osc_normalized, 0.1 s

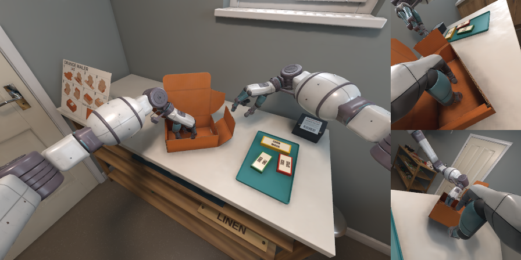R 804 -242 1029, -5 47 -88, -9 88 47, 38, tips 21 18 153, 22 98 155, 8 55 93. L 762 21 903, 1 0 -100, -6 100 0, 16, tips 22 -32 153, 23 -83 154, 9 -54 91. Base. Head -2 42. Camera 190 -4 1465, 75 -3 -66, -4 -100 0

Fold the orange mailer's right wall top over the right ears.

[0.002, -0.019, -0.067, 0.082, 0.015, -0.001, 0.38, 0.000, 0.000, 0.000, 0.000, 0.000, 0.000, 0.000, 0.000, 0.000, 0.000, 0.000, 0.000, 0.000, 0.000, 0.000, 0.65, 0.000, 0.000, 0.000, 0.000, 0.000, 0.000, 0.000, 0.000, 0.000, 0.000, 0.000, 0.000, 0.000, 0.000]
